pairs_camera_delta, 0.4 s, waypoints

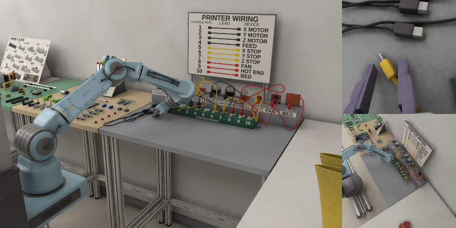R -60 -6 1620, -65 52 55, 46 -30 83, 30. Base. Camera 1419, -1 -94 -34

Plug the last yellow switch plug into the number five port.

position x=-2 y=+4 z=-5 rotation rx=+0.0 ry=-0.4 rz=-0.1 grip=-14 | base forward=+0 left=+0 turn_left=+0.0
